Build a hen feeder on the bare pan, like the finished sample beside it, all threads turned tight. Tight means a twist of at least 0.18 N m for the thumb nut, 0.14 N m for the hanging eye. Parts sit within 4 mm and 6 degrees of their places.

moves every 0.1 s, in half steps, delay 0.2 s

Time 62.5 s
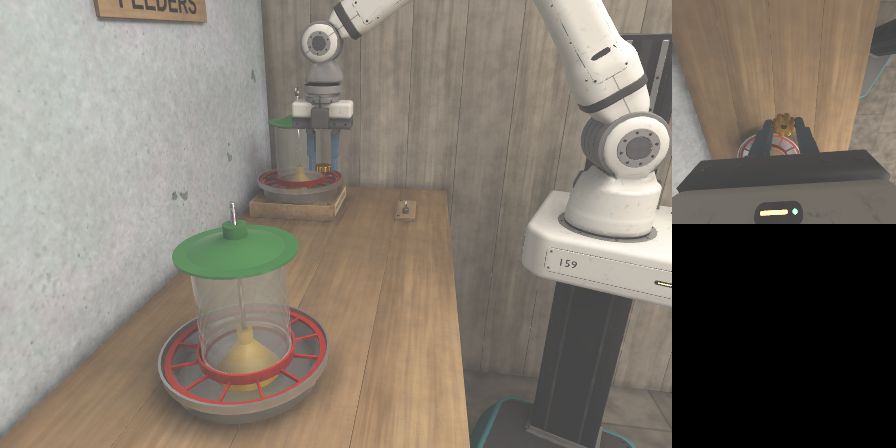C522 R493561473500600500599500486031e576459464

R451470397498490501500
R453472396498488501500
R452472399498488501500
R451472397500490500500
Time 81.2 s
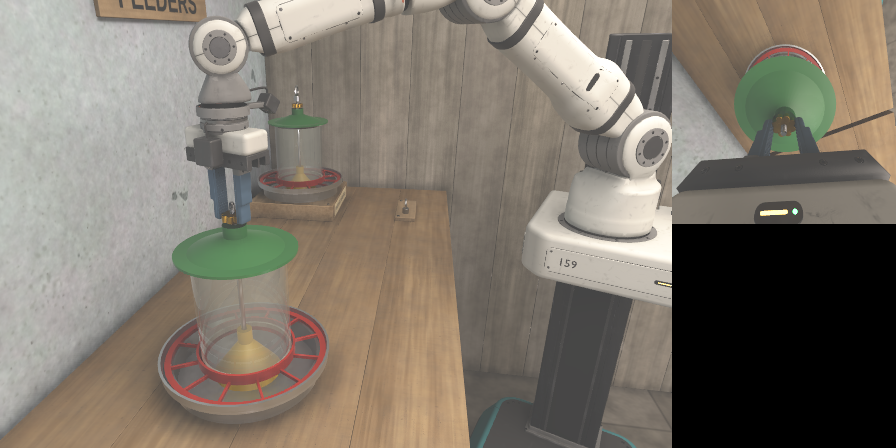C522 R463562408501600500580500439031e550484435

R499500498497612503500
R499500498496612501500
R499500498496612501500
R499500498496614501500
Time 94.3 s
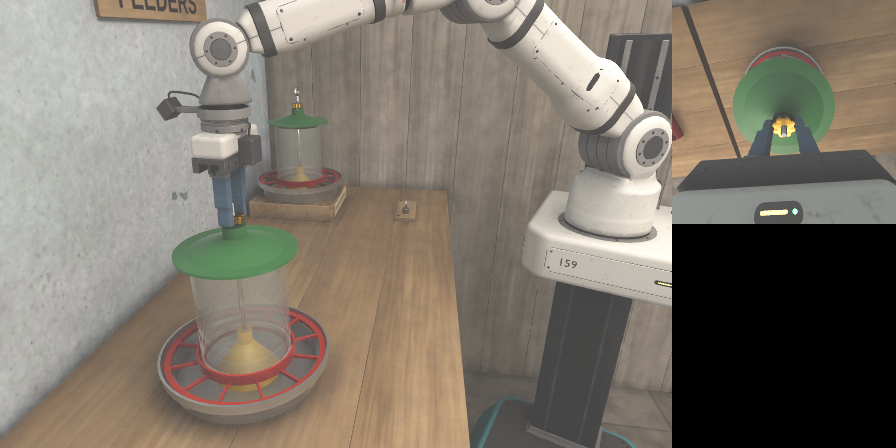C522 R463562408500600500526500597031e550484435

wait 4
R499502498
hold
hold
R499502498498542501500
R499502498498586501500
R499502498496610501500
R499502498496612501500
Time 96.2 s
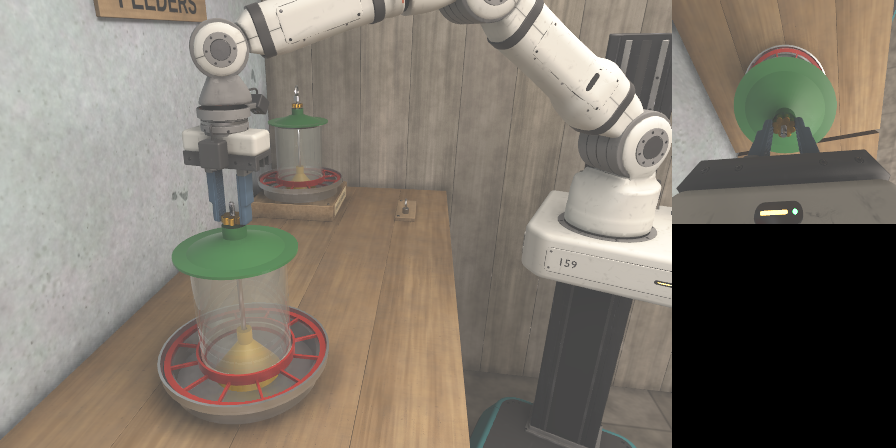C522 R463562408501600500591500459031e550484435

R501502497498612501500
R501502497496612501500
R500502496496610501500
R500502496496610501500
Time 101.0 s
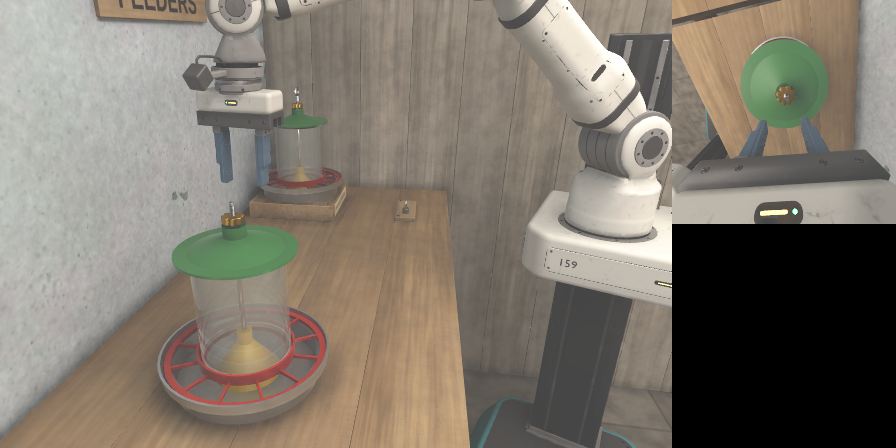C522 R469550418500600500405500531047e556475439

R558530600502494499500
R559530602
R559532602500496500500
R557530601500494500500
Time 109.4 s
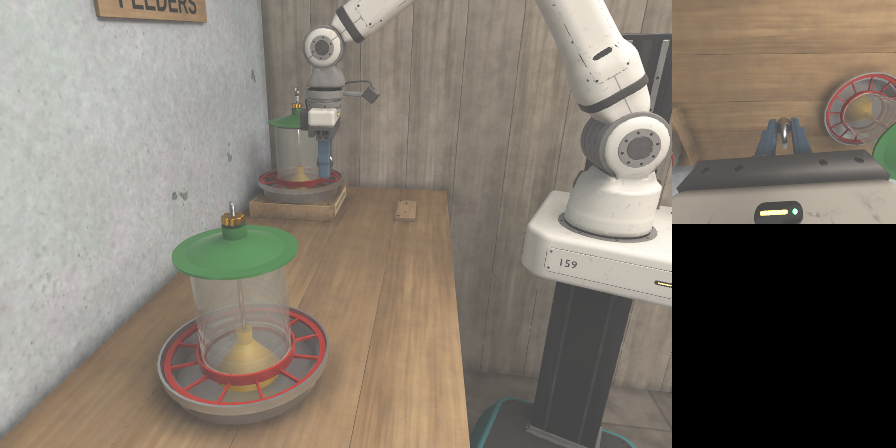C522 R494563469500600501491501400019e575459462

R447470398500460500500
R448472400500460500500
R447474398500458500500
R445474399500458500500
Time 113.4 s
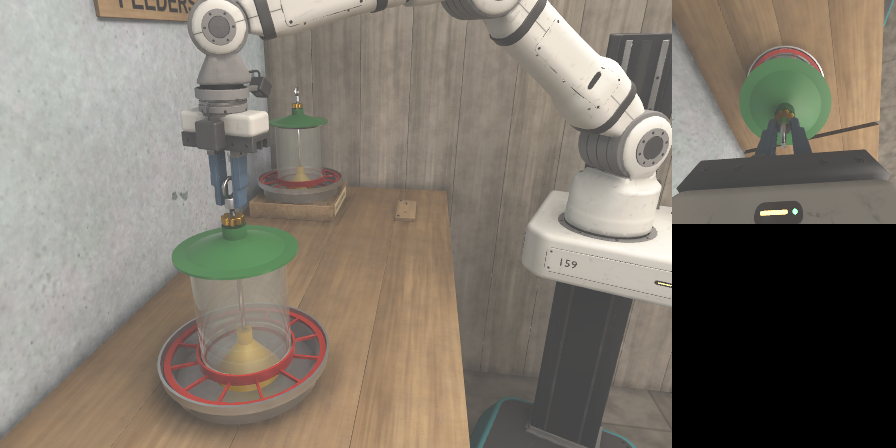C522 R463556408500600500588500453019e551482435

R502502499498620501500
R502502499496618501500
R502502499496618500500
R502502499496620500500
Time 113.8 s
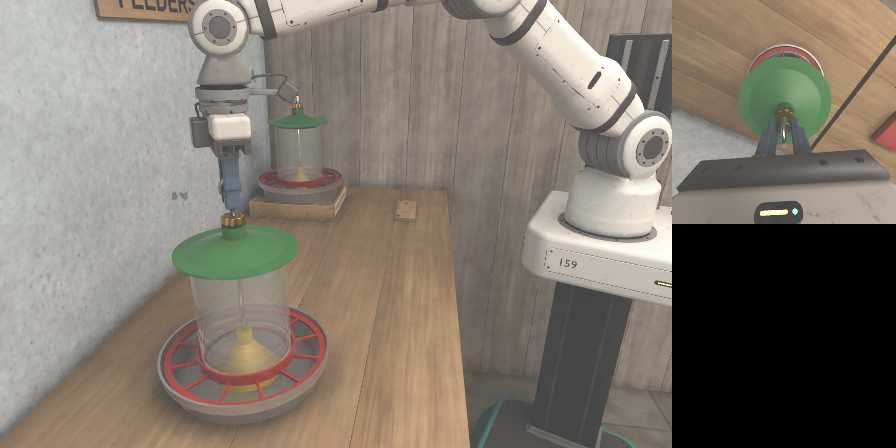C522 R463556408500600501526501403019e551482435

R502502499497620499500
R502502499498618501500
R504502499496618501500
R501502497496618501500
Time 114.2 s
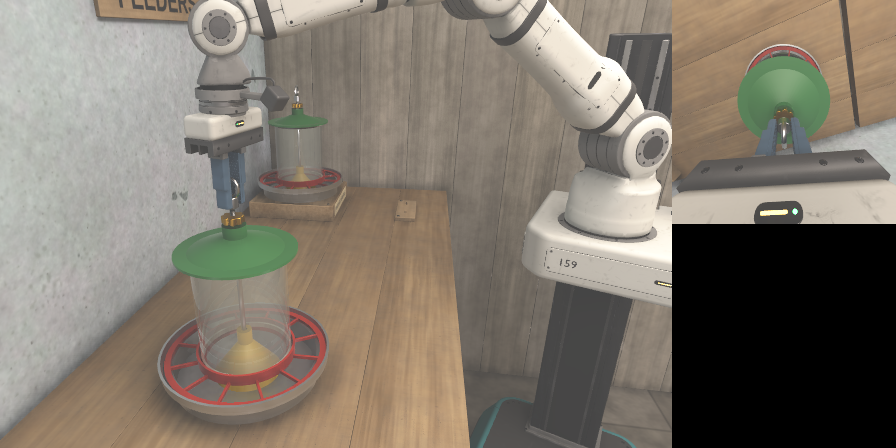C522 R463556408500600501438501421019e551482435

R501502497496620500500
R501502497496620500500
R501502497496620501500
R501502497496618501500
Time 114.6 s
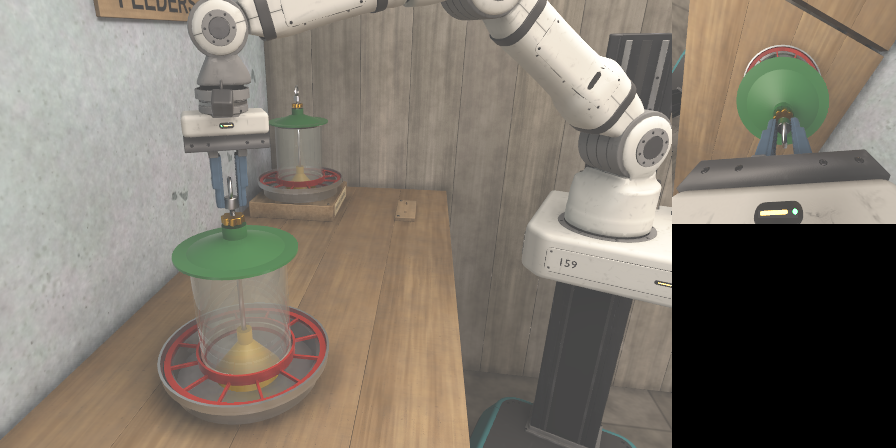C522 R463556408500600500402500481019e551482435

R501502497496618501500
R501502497498618501500
R501502497498612501500
R501502497498574501500
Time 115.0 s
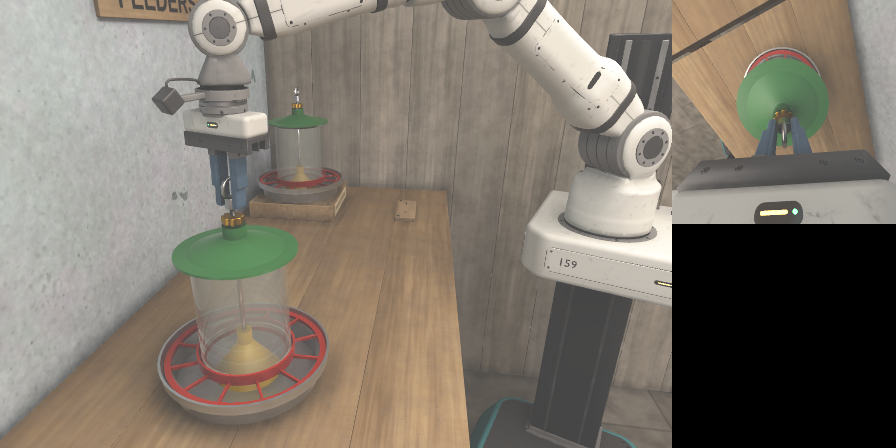C522 R463556408500600500419500559019e551482435

hold
R501502497500506500500
hold
hold
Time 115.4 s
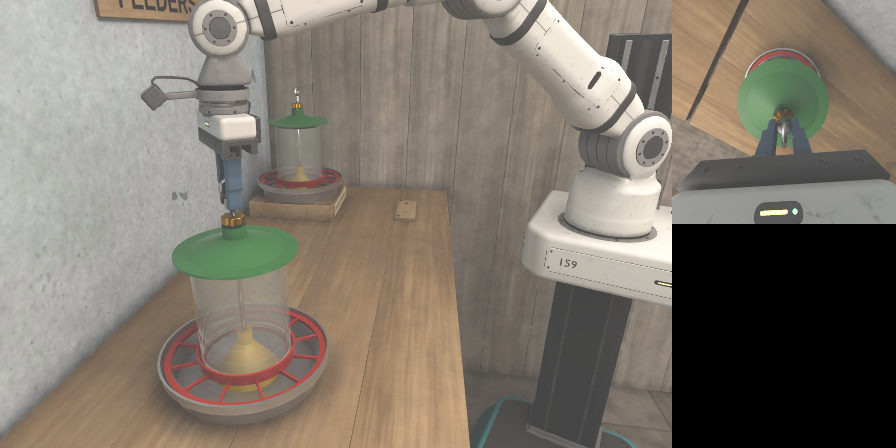C522 R463556408500600500451500587019e551482435

R500500500
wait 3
R499500498500496500527
R501500497500490500500
R501500497500478500500
R501500497500460500500
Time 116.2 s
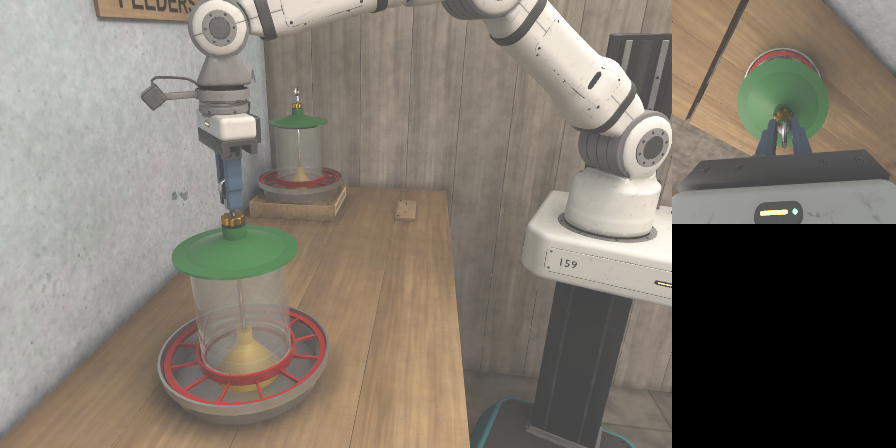C522 R463556408500600500450500586019e551482435

R500498500502430499500
R501498502502404499500
R501500502502390499500
R501500502502388499500
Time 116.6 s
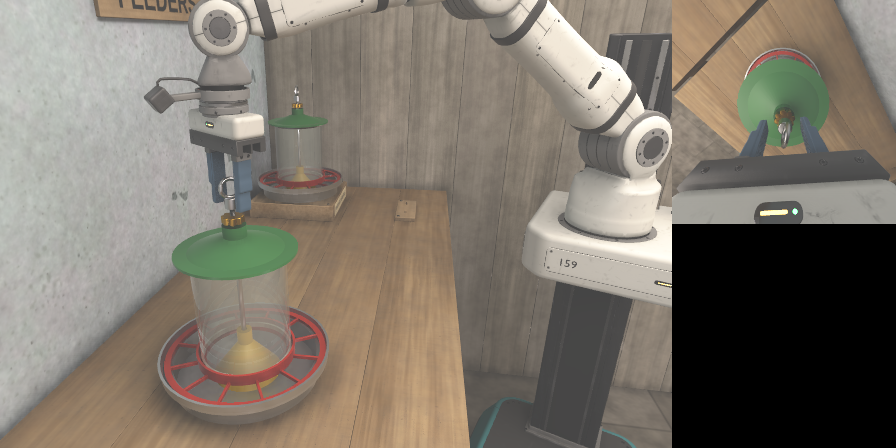C522 R463556408500600500422500563046e551482435

R500500500502388499500
R500500500502388499500
R500500500502386499500
R500498500502386499500
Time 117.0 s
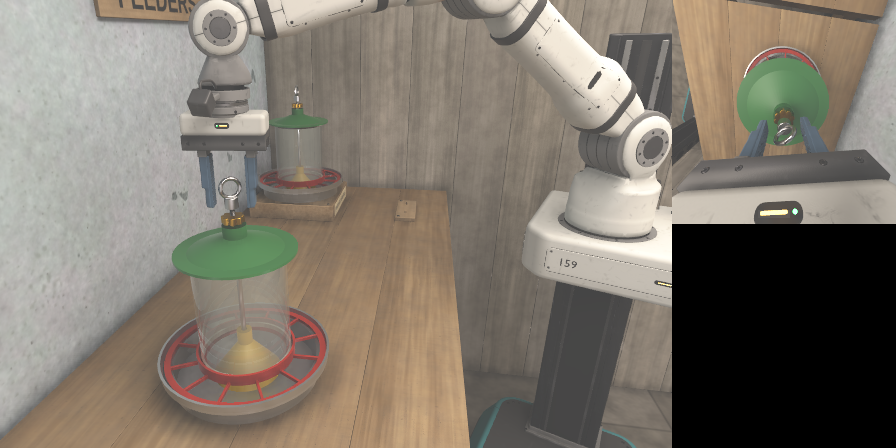C522 R464556408500600500401500490046e551482435

R500498500502388499500
R500500500502388499500
R500500500502388499500
R501500502502386499500
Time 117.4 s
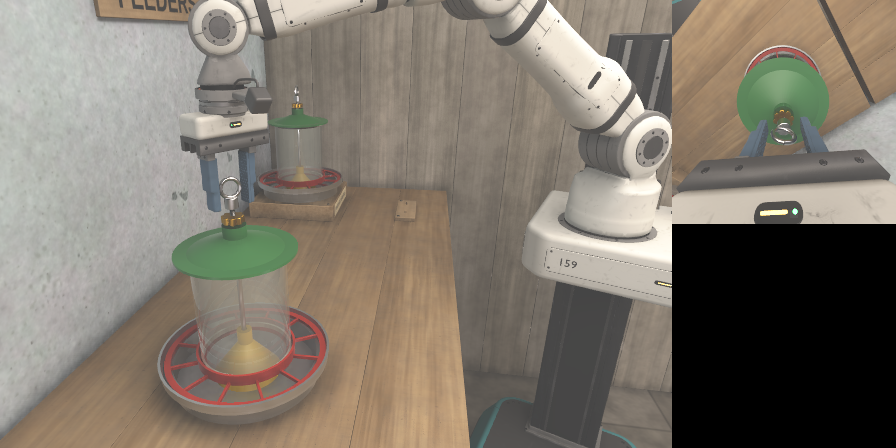C522 R464556408500600500437500422046e551482435

R500500500503386501500
R500500500503388501500
R500498500502388499500
R501500502504388499500
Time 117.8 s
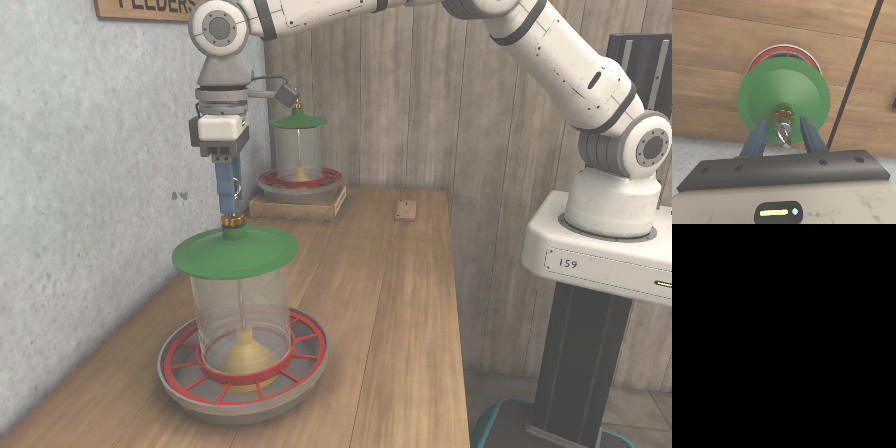C522 R463556408500600500511500401046e551482435

R500500500502386499500
R500500500502386499500
R500498500502388499500
R501500502503388501500
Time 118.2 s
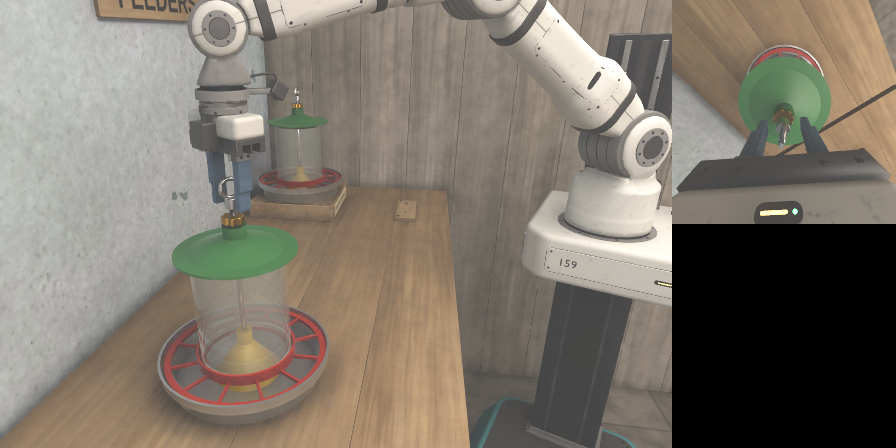C522 R463556408500600500579500438046e551482435

R500500500503388501500
R500498500502386499500
R500500500502386499500
R500500500502388499500
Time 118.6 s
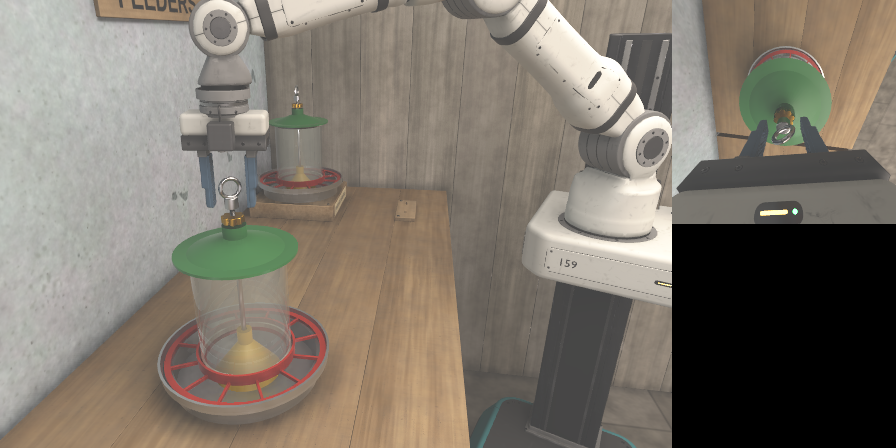C522 R464556408500600500598500522046e551482435

R502498499503388501500
R500498500503388501500
R500500500502386499500
R501500502502392499463
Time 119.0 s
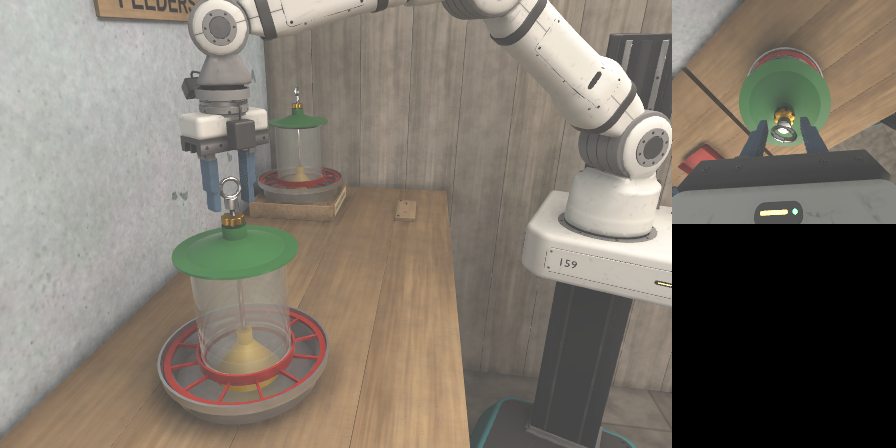C522 R464556408500600500561500579046e551482435

R500500500502424499500
R500500500502458499500
R500500500500484500500
hold
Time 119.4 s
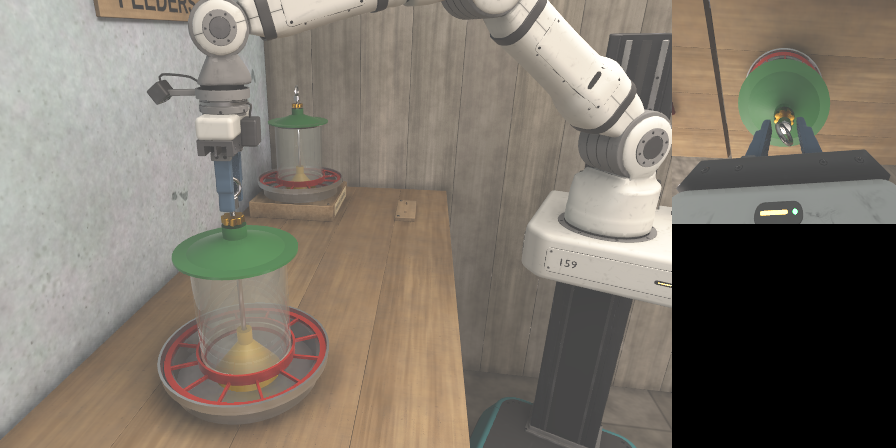C522 R464556408500600500503500600031e551482435

hold
hold
R499500498500500500500
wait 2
R499500498500546500500
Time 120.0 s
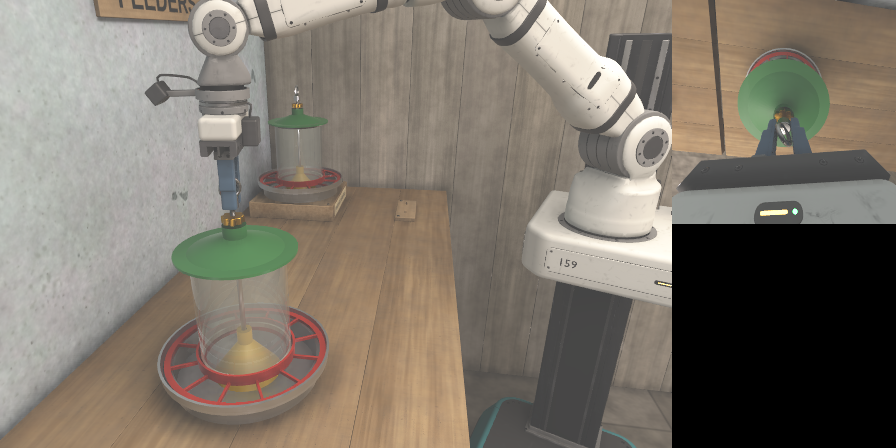C522 R463556408500600500499500600019e551482435

R500500500498592501500
R499500498498618501500
R499500498496620501500
R500500500496618501500
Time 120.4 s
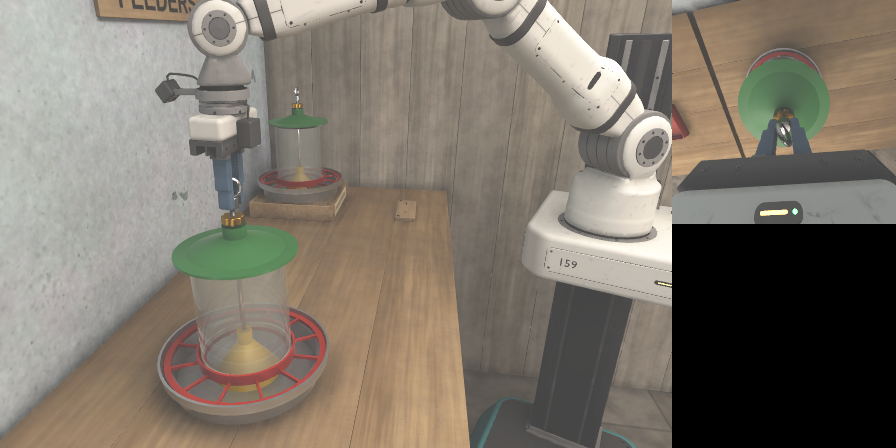C522 R463556408500600500537500593019e551482435

R500500500496618501500
R502500499498618501500
R502500499498618501500
R502500499496618501500
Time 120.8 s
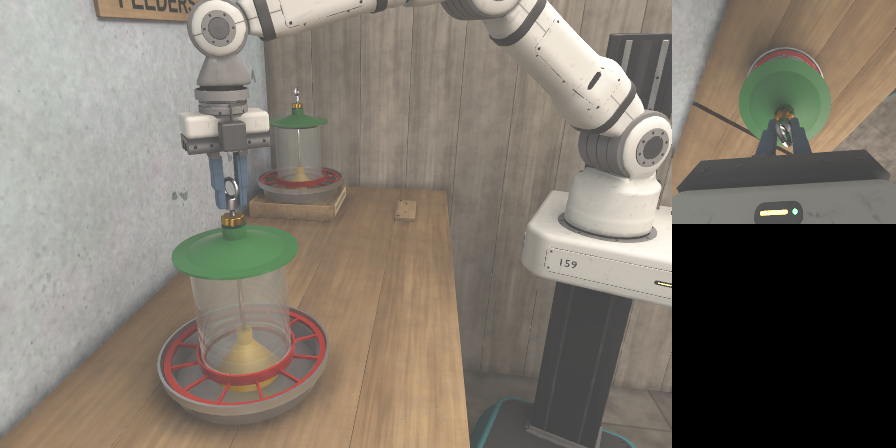C522 R463556408500600500594500535019e551482435

R502500499496618501500
R502500499498618501500
R502500499498618501500
R502500499498620501500
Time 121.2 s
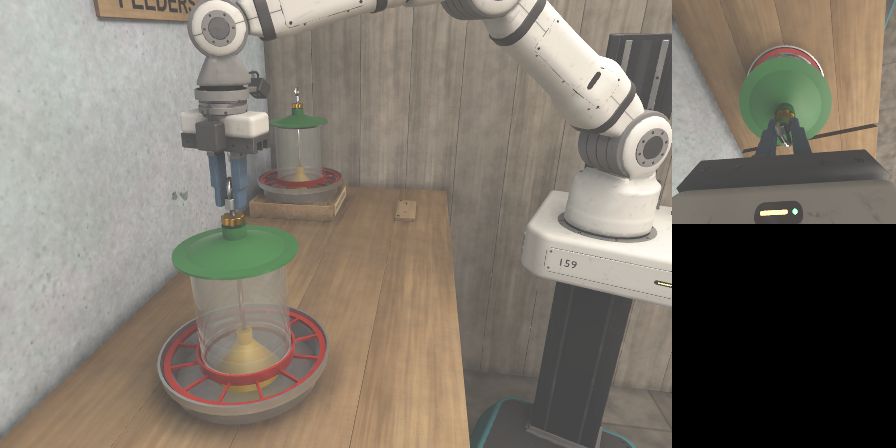C522 R463556408500600500589500455019e551482435

R502500499496620501500
R502500499496618501500
R502500499496618501500
R502500499497618499500
